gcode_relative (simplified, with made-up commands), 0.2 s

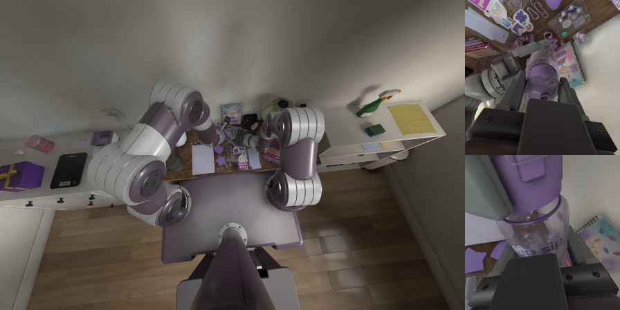R 462 -31 930, 56 77 -30, 75 -32 57, 72. L 403 -15 1016, 49 -29 -82, 74 63 22, 56. Camera -1 -7 1733, 37 -4 -93, -11 -99 0

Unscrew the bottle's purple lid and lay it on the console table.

T1 G91 G1 X0.0 Y0.0 Z0.0 A0.0 B0.0 C0.0 S60.8
T2 G91 G1 X-1.1 Y0.8 Z2.3 A0.0 B0.0 C0.0 S46.2
